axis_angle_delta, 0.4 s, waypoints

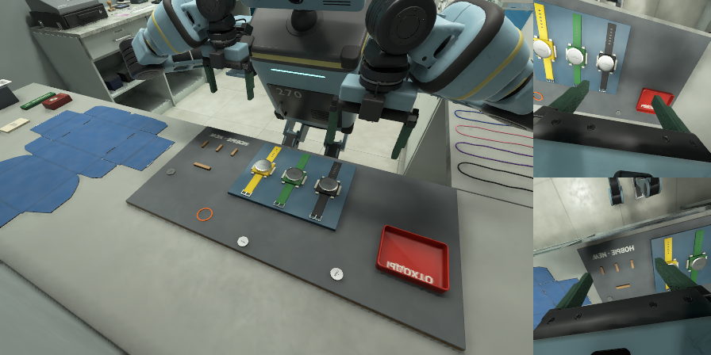R 341 -129 180, 0 0 -100, 0 100 0, 110. L 454 244 189, 0 0 -100, 0 100 0, 110. Base. Camera 870 262 493, -61 -35 -71, -45 89 -5

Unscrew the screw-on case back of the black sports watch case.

right position: 0.0 0.0 0.0
left position: -0.7 -3.3 -3.0; rotation: 0.00 0.00 -1.00 15.4; gripper: 7.0
